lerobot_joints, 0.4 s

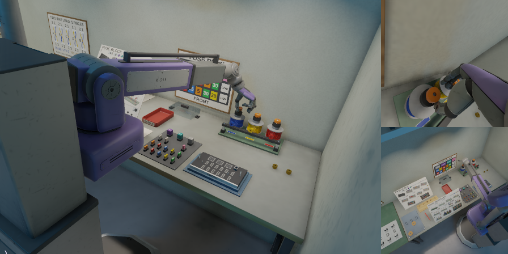R joints 14 84 182 -28 -58 52, 761 -247 133, 0 0 -100, 55 -83 0, 42, tips 14 17 123, 24 74 123, 7 74 123, -9 31 79, -18 33 71. Torso joints 689. Base. Camera -396 -541 656, 77 40 -49, 50 -86 10
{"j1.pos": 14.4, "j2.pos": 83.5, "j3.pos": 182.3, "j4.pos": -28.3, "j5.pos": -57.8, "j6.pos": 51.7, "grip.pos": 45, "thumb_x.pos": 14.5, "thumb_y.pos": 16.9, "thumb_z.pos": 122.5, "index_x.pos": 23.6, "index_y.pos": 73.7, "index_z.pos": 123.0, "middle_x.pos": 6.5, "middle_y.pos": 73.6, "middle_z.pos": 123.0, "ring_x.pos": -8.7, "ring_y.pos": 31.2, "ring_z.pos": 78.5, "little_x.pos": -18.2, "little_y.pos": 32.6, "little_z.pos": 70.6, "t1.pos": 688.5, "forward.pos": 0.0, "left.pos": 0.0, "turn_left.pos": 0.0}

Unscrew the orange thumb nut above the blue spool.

{"j1.pos": 12.0, "j2.pos": 83.6, "j3.pos": 179.1, "j4.pos": -29.4, "j5.pos": -59.0, "j6.pos": 54.1, "grip.pos": 39, "thumb_x.pos": 14.9, "thumb_y.pos": 22.1, "thumb_z.pos": 121.4, "index_x.pos": 24.2, "index_y.pos": 73.0, "index_z.pos": 122.9, "middle_x.pos": 6.5, "middle_y.pos": 73.2, "middle_z.pos": 123.2, "ring_x.pos": -8.8, "ring_y.pos": 31.1, "ring_z.pos": 78.0, "little_x.pos": -18.1, "little_y.pos": 32.9, "little_z.pos": 70.4, "t1.pos": 688.5, "forward.pos": 0.0, "left.pos": -0.1, "turn_left.pos": 0.0}
